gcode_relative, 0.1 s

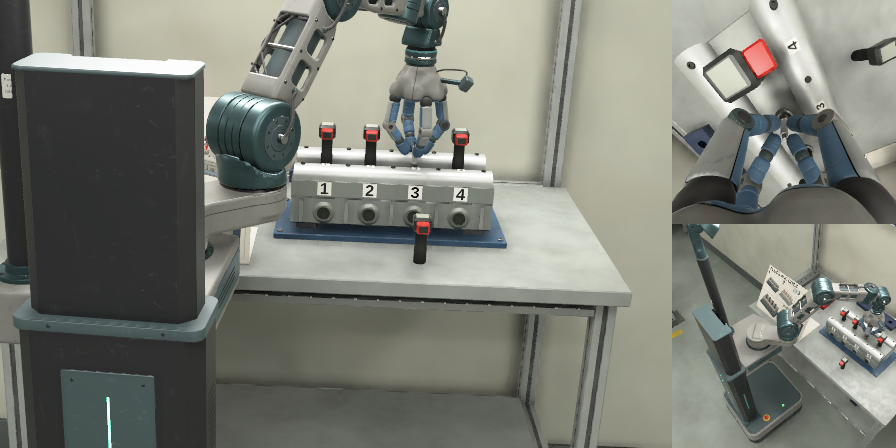R 542 -374 164, 0 0 -100, -33 94 0, 19, tips 0 -19 157, 18 0 158, 0 19 157, -19 0 157. Base. Camera -1333 -370 660, 94 7 -33, 9 -100 4

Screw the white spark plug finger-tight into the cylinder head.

G91 G1 X0.0 Y0.0 Z0.0 A0.0 B0.0 C0.0 S13.5
M100 (thumb) 0.0 3.3 -0.1
M100 (index) -5.9 0.0 0.0
M100 (middle) 0.0 -3.8 0.0
M100 (ring) 4.3 0.0 -0.1
